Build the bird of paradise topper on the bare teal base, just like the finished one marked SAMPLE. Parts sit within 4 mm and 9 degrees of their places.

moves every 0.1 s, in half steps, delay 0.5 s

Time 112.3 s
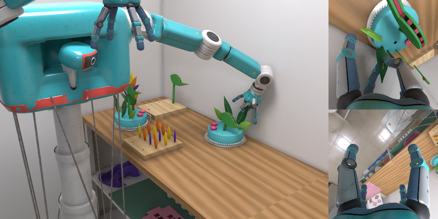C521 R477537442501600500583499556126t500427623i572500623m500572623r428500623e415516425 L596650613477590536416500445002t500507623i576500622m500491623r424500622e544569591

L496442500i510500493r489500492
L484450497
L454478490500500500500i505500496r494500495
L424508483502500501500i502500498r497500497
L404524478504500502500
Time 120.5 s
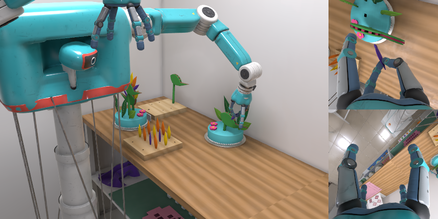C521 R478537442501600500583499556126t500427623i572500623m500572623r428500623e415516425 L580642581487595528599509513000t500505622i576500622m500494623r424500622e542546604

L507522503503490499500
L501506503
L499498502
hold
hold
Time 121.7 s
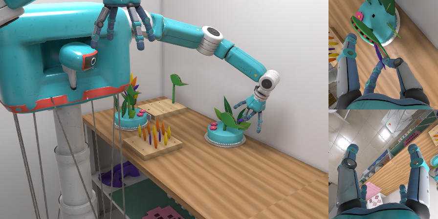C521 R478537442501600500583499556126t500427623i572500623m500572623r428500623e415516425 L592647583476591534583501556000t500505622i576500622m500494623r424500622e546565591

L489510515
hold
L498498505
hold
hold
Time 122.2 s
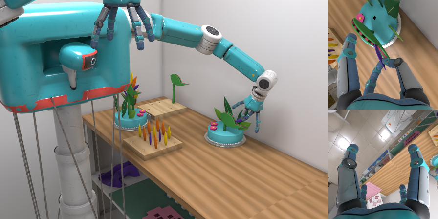C521 R478537442501600500583499556126t500427623i572500623m500572623r428500623e415516425 L590648586476591535583500556000t500505622i576500622m500494623r424500622e545565593

L500498500
hold
hold
L499498502t500488493m500518489
Lt500496498m500506497
L498498504t500501500m500499500
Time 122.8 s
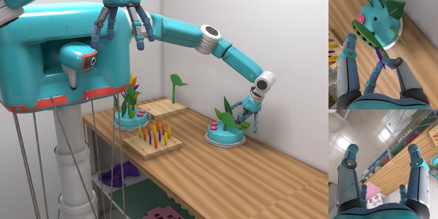C521 R478537442501600500583499556126t500427623i572500623m500572623r428500623e415516425 L589649587476591535583500556000t500505622i576500622m500494623r424500622e544565594

Lt500502500m500498500
L500498500t500503499m500497499
L502496496t500504499m500496499
L509484484t500510500i510500494m500489500r490500494
L513470471i512500493r486500491
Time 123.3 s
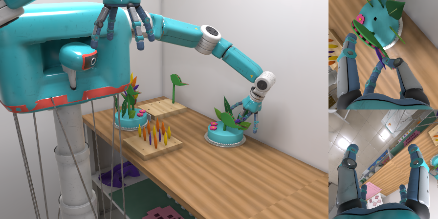C521 R478537442501600500583499556126t500427623i572500623m500572623r428500623e415516425 L589650587476591535583500556000t500506623i576500622m500494623r424500622e544565594

L494460464i512500493r485500490
L466456463i511500492m500497500r488500491
L438468457i509500493m500499500r491500494
L418486447500500500500i507500494
L408496441
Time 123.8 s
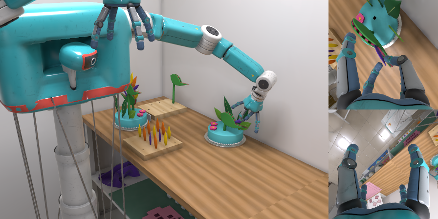C521 R478537442501600500583499556126t500427623i572500623m500572623r428500623e415516425 L590648585476591535583500556014t500514623i580500620m500486623r420500620e545565593

L409498439500500500500i503500498
L410498437
L409498439500500500500
L409498439
L412496442
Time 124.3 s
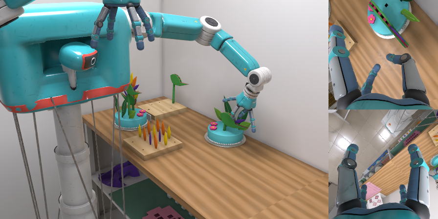C521 R477537443501600500583499556126t500427623i572500623m500572623r428500623e415516425 L576641573477591535583500556023t500518623i594500610m500482623r404500609e545556597

L428496452r500500499
L446498464e498530490
L471498482r499500499
hold
hold
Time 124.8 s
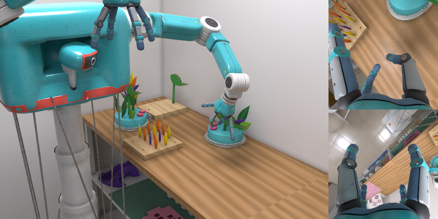C521 R477537442501600500583499556126t500427623i572500623m500572623r428500623e415516425 L551641556477591535583500556023t500518623i596500608m500482623r404500609e545557598

hold
B497500500
B486500500
B472500500
B459500499
B449500499
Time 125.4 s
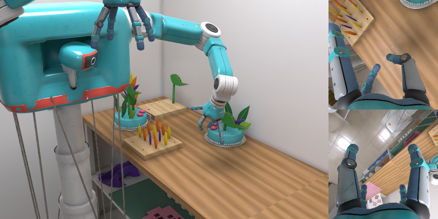C521 R478537442501600500583499556126t500427623i572500623m500572623r428500623e415516425 L542641549477591534583500556023t500518623i596500608m500482623r403500608e544562596

B444500499
B443500499
B447500498
B455500498
B467500498
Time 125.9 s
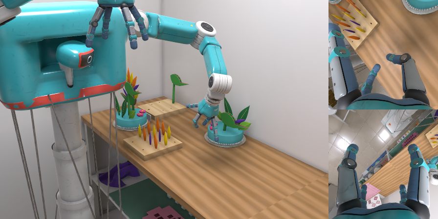C521 R472538451500600501583499556126t500427623i572500623m500572623r428500623e408516434 L536641558477591535583500556023t500518623i596500608m500482623r403500608e538562605

B482500498
L503500493502500501500
hold
hold
hold
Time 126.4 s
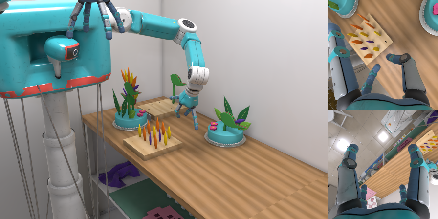C521 R455537476501600500583499556126t500427623i572500623m500572623r428500623e393516458 L520641582477591534583500556023t500518623i596500608m500482623r403500608e522562628

L494496508
hold
hold
hold
hold
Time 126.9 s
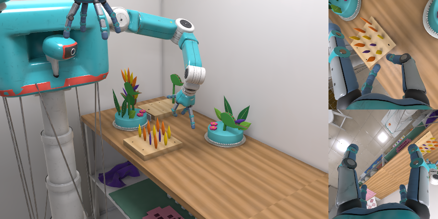C521 R453538477500600501583499555126t500427623i572500623m500572623r428500623e390516462 L518641584477591535583500556023t500518623i596500608m500482623r403500608e520562631

L494498504 B500500500
L477508498497500497500
L456520491494500495500
L431530486491500491500
L417536484490502489500
